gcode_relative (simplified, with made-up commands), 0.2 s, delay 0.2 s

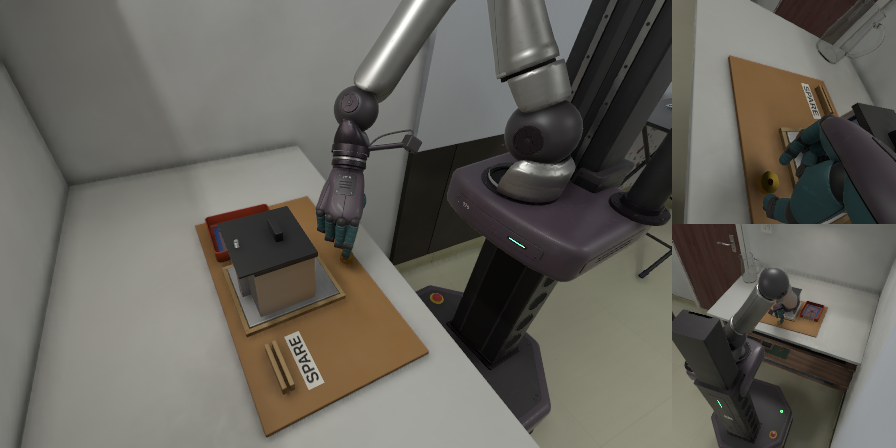R 388 -81 803, 0 0 -100, 65 76 0, 21, tips 15 21 125, 15 72 126, 6 43 74, -10 40 66, -22 39 59. Camera 658 313 1240, -40 -66 -63, -87 50 3

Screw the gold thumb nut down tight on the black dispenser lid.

G91 G1 X0.5 Y-0.2 Z-11.0 A0.0 B0.0 C0.0 S12.2
M100 (thumb) -0.1 7.1 0.0
M100 (index) 0.1 -6.1 0.0
